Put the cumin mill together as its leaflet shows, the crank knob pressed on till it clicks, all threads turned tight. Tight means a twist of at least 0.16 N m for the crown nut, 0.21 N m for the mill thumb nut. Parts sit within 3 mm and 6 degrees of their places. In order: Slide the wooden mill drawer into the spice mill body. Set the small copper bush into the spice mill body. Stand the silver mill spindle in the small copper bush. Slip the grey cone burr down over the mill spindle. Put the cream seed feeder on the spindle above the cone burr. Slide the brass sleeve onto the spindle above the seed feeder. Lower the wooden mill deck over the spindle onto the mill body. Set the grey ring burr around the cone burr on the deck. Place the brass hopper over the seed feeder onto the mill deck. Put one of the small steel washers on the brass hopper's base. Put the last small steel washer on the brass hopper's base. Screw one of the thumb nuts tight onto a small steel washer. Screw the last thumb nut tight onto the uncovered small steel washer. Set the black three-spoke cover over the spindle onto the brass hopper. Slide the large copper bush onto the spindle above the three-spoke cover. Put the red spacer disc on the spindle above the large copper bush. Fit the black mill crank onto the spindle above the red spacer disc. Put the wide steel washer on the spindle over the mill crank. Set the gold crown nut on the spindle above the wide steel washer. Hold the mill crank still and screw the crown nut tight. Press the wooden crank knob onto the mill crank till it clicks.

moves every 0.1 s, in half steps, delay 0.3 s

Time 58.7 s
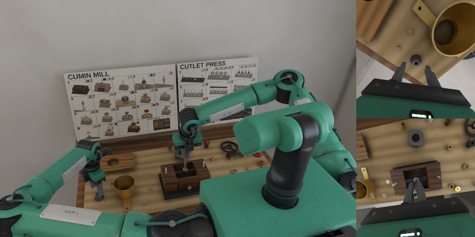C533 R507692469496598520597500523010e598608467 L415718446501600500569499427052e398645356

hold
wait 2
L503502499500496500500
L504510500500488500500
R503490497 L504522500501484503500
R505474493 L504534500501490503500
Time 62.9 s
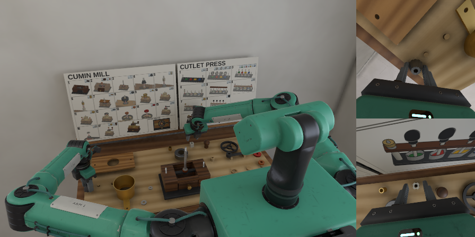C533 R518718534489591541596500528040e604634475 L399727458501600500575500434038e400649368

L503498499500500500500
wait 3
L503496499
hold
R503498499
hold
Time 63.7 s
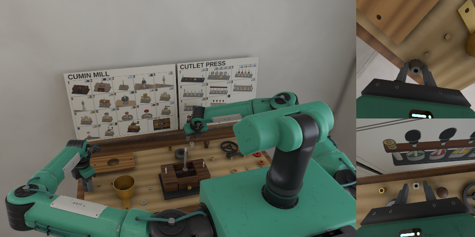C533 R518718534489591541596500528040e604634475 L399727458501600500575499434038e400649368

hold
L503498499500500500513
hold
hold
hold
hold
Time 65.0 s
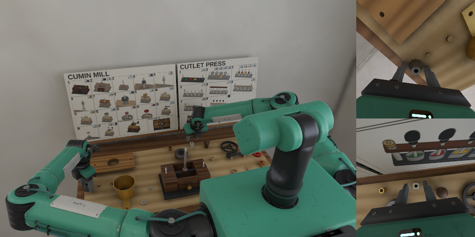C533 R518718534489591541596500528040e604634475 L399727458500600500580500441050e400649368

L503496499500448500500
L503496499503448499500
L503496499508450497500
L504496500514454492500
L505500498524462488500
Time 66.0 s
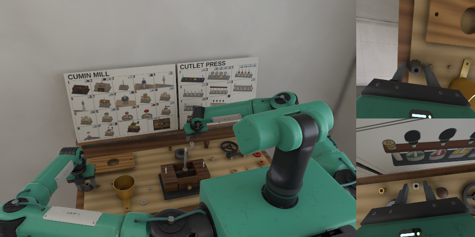C533 R518718534489591541596500528040e604634475 L400727459509596527597485519050e398651354

L500496500531480493500
L500498500524486494500
L503498499514492497500
L503498499
L503500499500500500460
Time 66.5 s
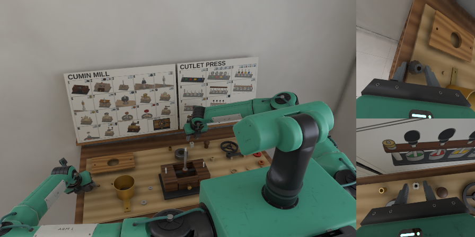C533 R518718534489591541596500528040e604634475 L399727459510582557590468530050e397652340

L503500499500500500460
L503498499500500500461
hold
hold
hold
L503480499
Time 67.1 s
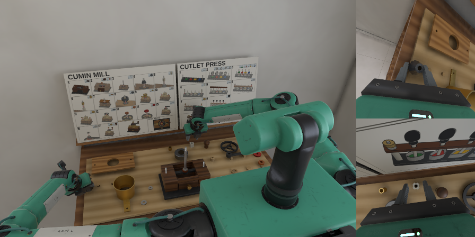C533 R518718534489591541596500528040e604634475 L399727459509580559589467530038e397652339

L504462500500498500500
L521442502500494500500
L542436501500490500500e498482499
L568438503499488502500
L587444504501488503500
L595452505502488501500
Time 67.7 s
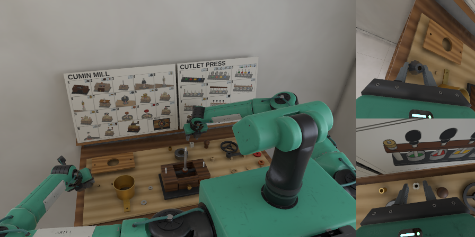C533 R518718534489591541596500528040e604634475 L403717459507580559588467534038e397650337

L597454505500486500500
L597454505500486500500
L597454505500486500500
L599454504500486500500
L597454504500486500500e501490563
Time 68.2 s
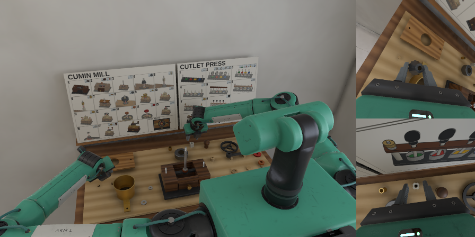C533 R518718534489591541596500528040e604634475 L424706460500580560584468543038e397648339

L595454505500488500500e505486571
L597452505500488500500e509486581
L599454504500486500500e513488589
L597454504502486501500e519484593
L597456504500486500500e530478604
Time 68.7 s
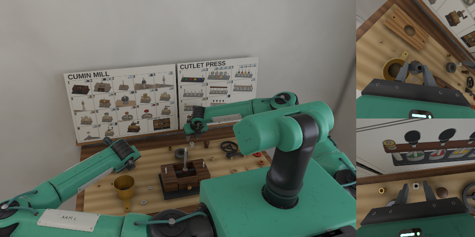C533 R518718534489591541596500528040e604634475 L452693462492580559577468554038e398646358

L597456504500488500500
L599454504500488500500
L597454504500486500500
L597454504500486500500
L597454504502488501500e572464603
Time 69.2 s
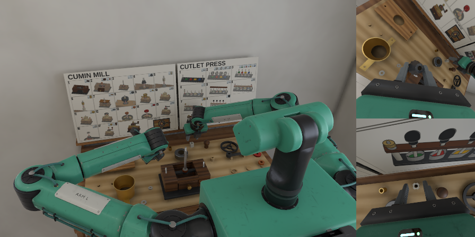C533 R518718534489591541596500528040e604634475 L477682463485580558570467563038e406640384

L597456504501488503500e577462599
L597458504500486500500e586464594
L587474502500486500500e581476579
L570488502500488500500e570468557
L541508499500492500500e540468529
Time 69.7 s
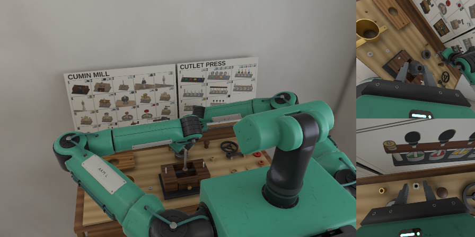C533 R518718534489591541596500528040e604634475 L503671464478580555561467572038e426631411

L514518497e516484508
L500516496e502504501
Le496506499
hold
hold
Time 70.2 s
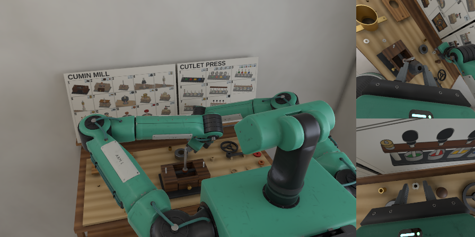C533 R518718534488591541596500528040e604634475 L512673464474580554557468576038e436625419

hold
L497498501
L492500503502498501500
L490500503
L492498503
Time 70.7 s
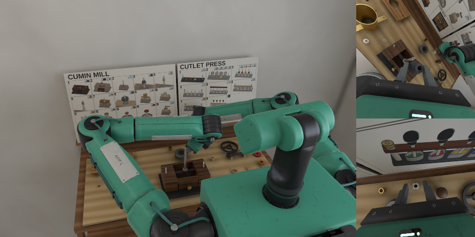C533 R518718534488591541596500528040e604634475 L512673465475580554557468576038e436626418

L492498503
L492500503
L490500503
L490498505500498500500
L492498505
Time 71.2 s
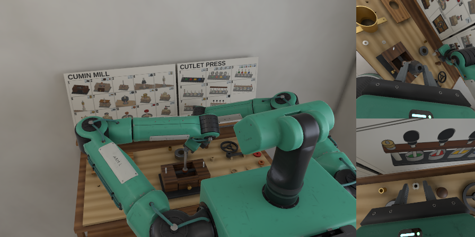C533 R518718534488591541596500528040e604634475 L509674466474580554556467576038e434626417

L492500503
L492500503
L495502502
L498506499
L501508498
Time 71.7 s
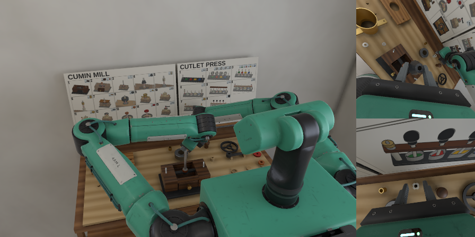C533 R518718534488591541596500528040e604634475 L506674468473580554556467576038e432627416

L501510496
L503510497
L503510499
L501508498
L501508498
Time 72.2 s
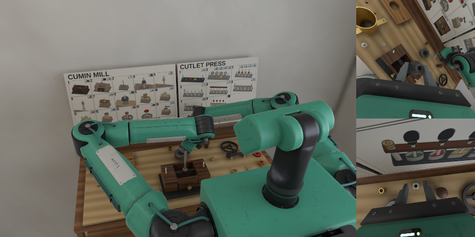C533 R518718534488591541596500528040e604634475 L506676468474580554556467576038e432628416

L501508496
L501510496
L501510498
L501510498
L503508499
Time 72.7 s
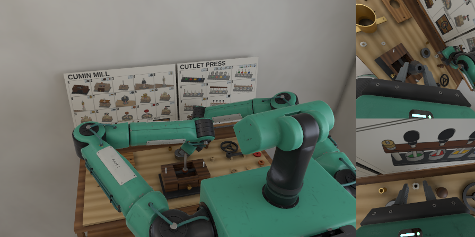C533 R518718534488591541596500528040e604634475 L506680468473580554555467576038e432631416

L503508499
hold
L501500496
L501498496e500498500
Le498498499
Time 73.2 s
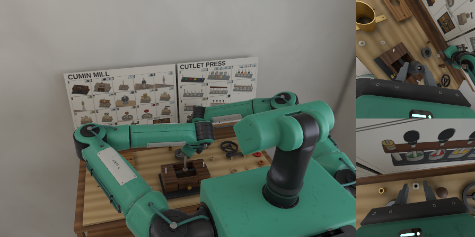C533 R518718534488591541596500528040e604634475 L506683468473580554555467577038e432632417

hold
hold
L501512498
L501530498
L503542499
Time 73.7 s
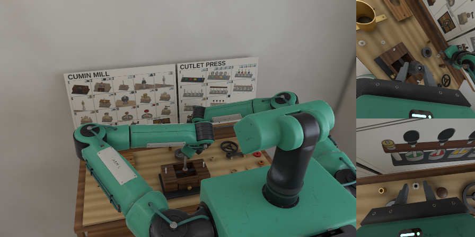C533 R518718534488591541596500528040e604634475 L506683468474580554556467576038e432632417

L503548499e502526505
L501550498e503524503
L501548498
L501544498
L501542498
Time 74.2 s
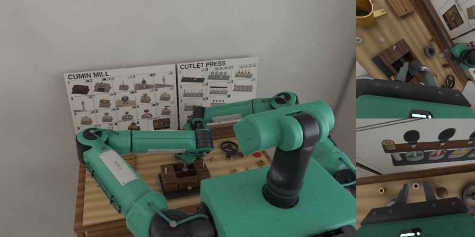C533 R518718534488591541596500528040e604634475 L506694469473580554555467577038e432638418

L501532498
L503522499
L503514499
L501512496
L501508496
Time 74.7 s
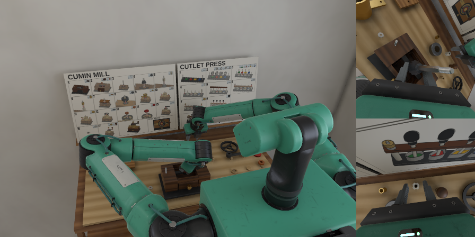C533 R518718534488591541596500528040e604635475 L506704469473580553555467577038e433644418

hold
hold
hold
L501496498500500500511
hold
L501498498
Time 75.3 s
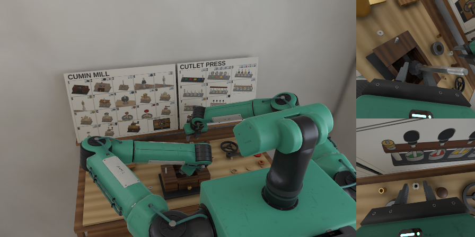C533 R518718534488591541596500528040e604635475 L506707469473580553555467577038e433646419

hold
R501506498
R499524497
R499540497 L504492495
R499540497 L508478486
R501530496 L511466476
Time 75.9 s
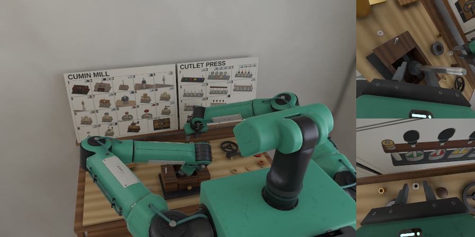C533 R518719534488591541596500528040e603636475 L506706469473580553555467577049e433646418

L513458471
R503502497500500500460 L515452473500502500500
L512436481497510501500e494462493
L510422487493518502500e489448485
L505408493489524502500e480444475
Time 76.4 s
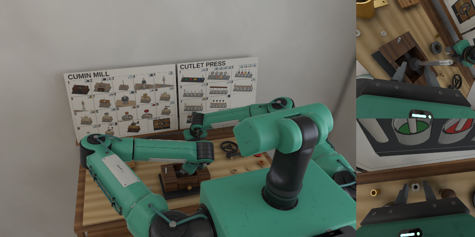C533 R518727534488591541596500528038e602640475 L508699464474580554556467576049e433642419

R501498498 L496404499486534503500e470450462
L475410503483542504500e453460445
L448436506483546506484e441482432
L425478510484546507500e432508422
L411514513487542506500e434528421
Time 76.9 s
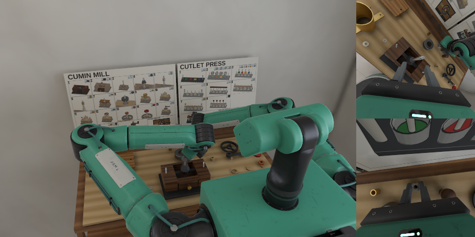C533 R518727534488591541596500528022e602640475 L509680462482584552570473567049e429630414

L407536513487536506500e441538426
L407542513488534508500e450538431
L409542514490534509500e460532437
L409542512490534509500
L411540513492532510500
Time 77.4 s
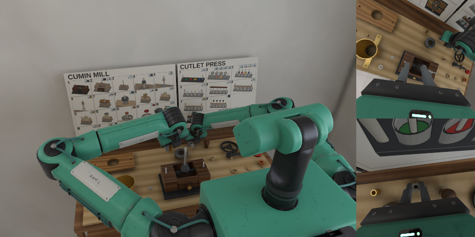C533 R518727534489591541596500528022e602640475 L487677466497590543593486535033e410634391

L414540512492530510500
L423536511495528509500
L436532510495524509500
L457522505498516506500
L480514501499508504500
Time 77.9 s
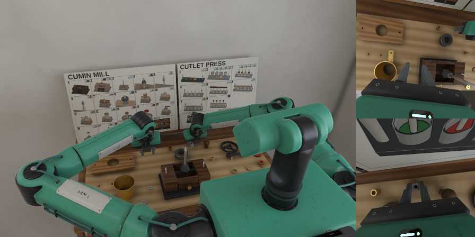C533 R518727534489591541596500528022e602640475 L465687469500593537599495510033e404639379

L494506500
hold
hold
hold
R501478496
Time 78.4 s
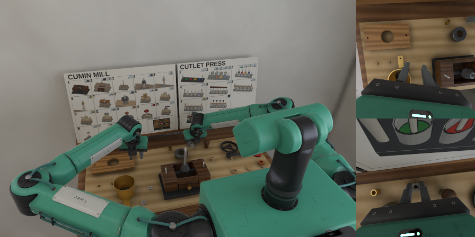C533 R518727534489591541596500528022e602640475 L455693471501594534600500497033e403642375

R502454494
R500428483500498500500
R499416465500496500500
R495416440500496500500
R494426422e513440490
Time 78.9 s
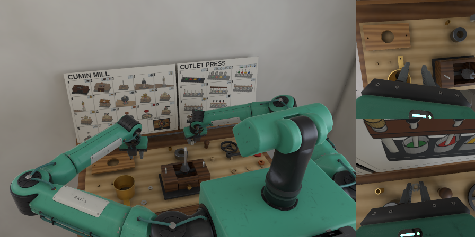C533 R518721533489591541596500528022e603638475 L455693471501594534600500497033e403642375

R491432413498496499500
R490436410498496499500
R491436408500496500500
R492436409500496500500
R492438409
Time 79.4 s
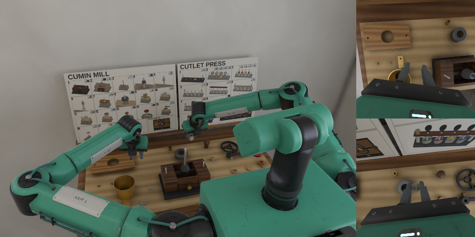C533 R515699513487591540595500532022e608619472 L454693471501594534600500497033e403642375

R491438408498498499500e495452481
R491438408498496499500e493450478
R491436408
R492438409498496499500
R490440410
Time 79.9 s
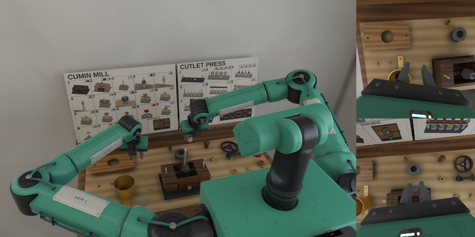C533 R512683490485590540594500535022e609606467 L455693471501594534600500497033e403642375

R491454417500496500500
R493472429500496500500
R498498456
R502516484
R503518499
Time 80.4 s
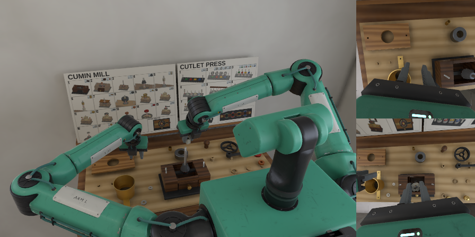C533 R509670468484591539593500538022e606596461 L455693471501594534600500497033e403642375

hold
hold
hold
R503498499
R501500503
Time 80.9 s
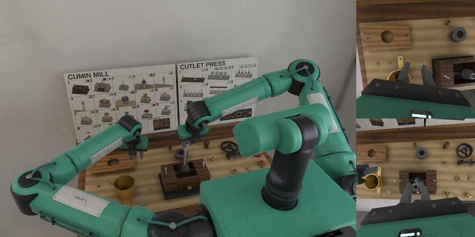C533 R508673466484591539593500538022e605597462 L455693471501594534600500497033e403642375

R499502508
R498502510
R499502508e496502500
R499502508
R499502508
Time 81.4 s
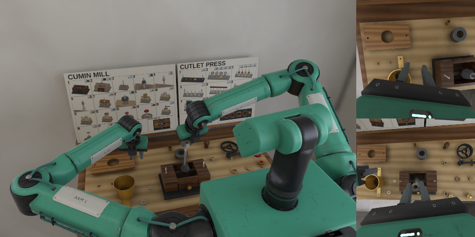C533 R508673467484591539593500538022e604597462 L455693471501594534600500497033e403642375

R500504506
R500506504
R502508501
R503508499
R503510497
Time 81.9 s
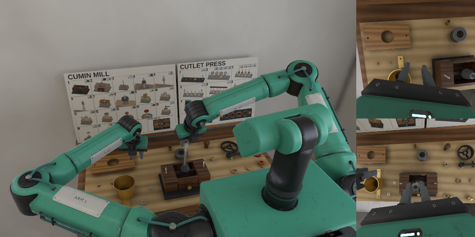C533 R507674469484591539593500538022e604598462 L455693471501594534600500497033e403642375

R503510497
R503510499
R503510499
R503510499
R503510499
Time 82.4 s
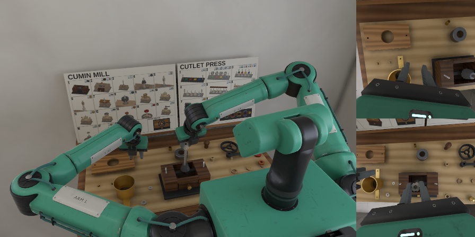C533 R507678470484591539593500538022e603599463 L455693471501594534600500497033e403642375

R503510499
R503510497
R503510497
R503510499
R503508499
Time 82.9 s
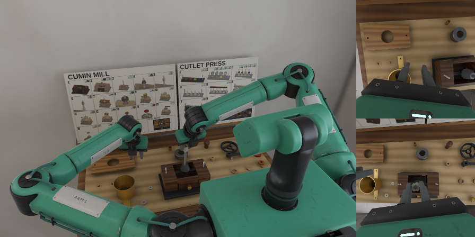C533 R507681470484591539593500538022e602601464 L455693471501594534600500497033e403642375

hold
hold
hold
R503516499
R503534499
R503546499
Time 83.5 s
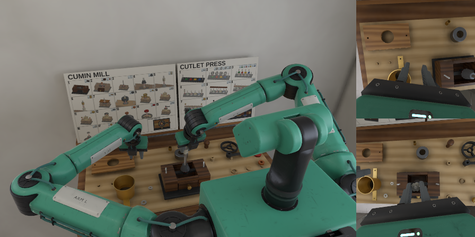C533 R507683470484591539593500538022e602602464 L455693471501594534600500497033e403642375

R503548499e484522507
R503544499
R503538499
R503528499
R503518499
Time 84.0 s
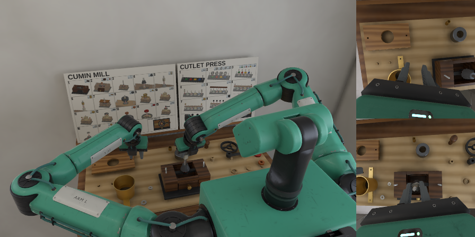C533 R507692470484591539593500538022e600606466 L455693471501594534600500497033e403642375

R503514499500502500500
R503512499
R503508499
hold
L503498499
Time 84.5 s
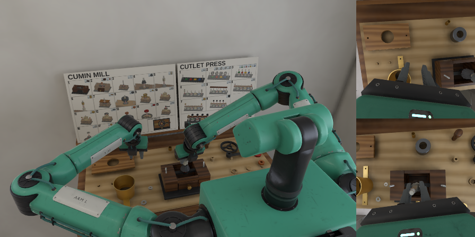C533 R507699470484591539593500537022e598610467 L455693471501594534600500497033e403642375

hold
R503498499500500500500
hold
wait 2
R503498499500500500512
hold
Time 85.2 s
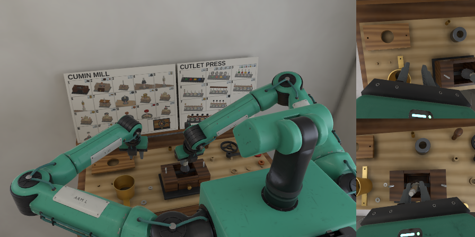C533 R507700470485591539593500537022e597610467 L455693471501594534600500497033e403642375

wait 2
L503498499
L511500511
L520504527502500501500
R505484493 L534514550
R507466488 L546526569504500500500
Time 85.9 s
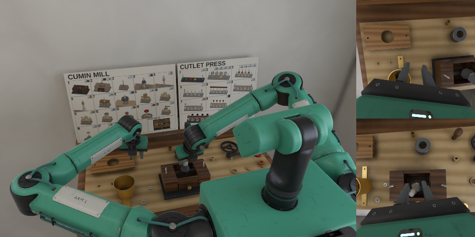C533 R507700470485591539593500537034e597610467 L455693471501594534600500497033e403642376

R509436488 L551534578504500500500
R507412494498502499500 L551534578504500500500
R509394499e529452481 L553534579504500500500
R516394504498502499500e535454481 L551534578506500500500e552516576
R543416517496504499500e557468490 L552536580
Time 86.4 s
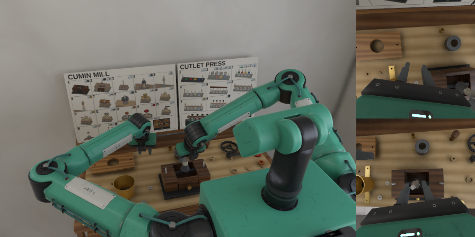C533 R508693468485591539593500537034e599606466 L463698485501593536600500497033e409645390

R576452532496504499540e581488501 L552534580504500501500
R595490543496504499540e595508509 L552536580506500502500
R600518545498504499540e594522511 L552534580506500500500
R599534543498504499523e593530510 L547532572504500500500
R597534542e595530505 L540526563504500500500
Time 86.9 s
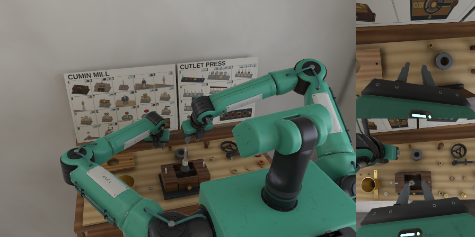C533 R516671472486592537594500535039e613596462 L476708507501592539600500497033e423649410

R597534542498502499500e591532499 L528522543
R597534542496504499500 L517516524
R595534543 L505506508
R595534543498502499500 L502502501502500501500
R597534544499502497500e582536483
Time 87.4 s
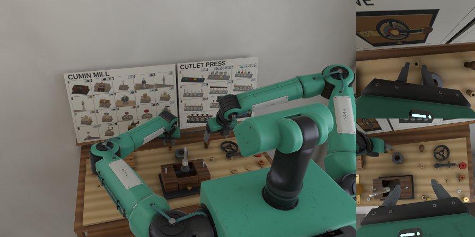C533 R545679485488593535595500532084e644605463 L488717525501591542600500497033e440655424

R595534541499504497500e575532478
R590532539498504499500e567532477
R581530536
R560522528
R537518516501502498500
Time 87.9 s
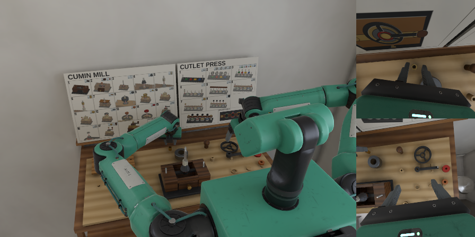C533 R571689496490594534596500529084e666614457 L488718526501591542600500497033e440656424

R515510506
hold
R499498497500500500500
hold
hold
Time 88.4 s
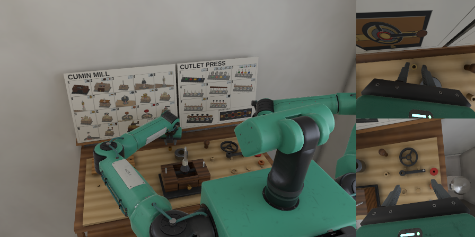C533 R582694502490594533596500528084e673619454 L488718526501591542600500497033e440655424

hold
hold
R497496497 L497498497
hold
hold
R499498497 L499498497
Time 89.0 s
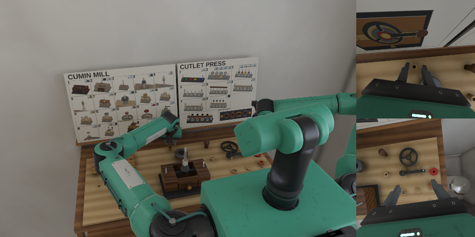C533 R582694502490594533596500528084e673619454 L488718526501591542600500497033e440655424

hold
L499506497
L498524499501500498500
L498538499
L497540497
L499528497
L499514497
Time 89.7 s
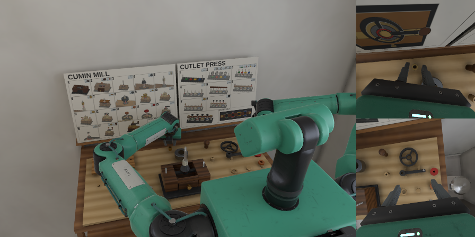C533 R582694502490594533596500528084e672618454 L488720526501591542600500497033e440657424

hold
R499498497
L499498497500500500466
hold
hold
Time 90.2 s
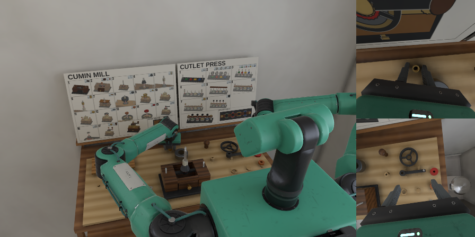C533 R582694502490594533596500528084e672618454 L488726526501591542600500497033e441660424

hold
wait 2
L499478497
L500458496
L503432486
L508420473
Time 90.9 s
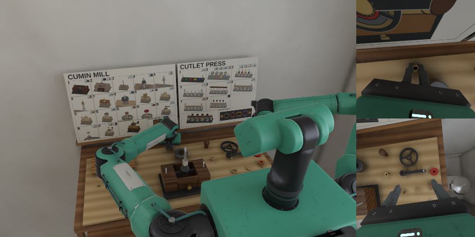C533 R582694502490594533596500528084e672618454 L488725526501591542600500497017e441660424

L514414452
L518424432
L522430423
Re497500503 L523432419e470460473
L524434417e473458475
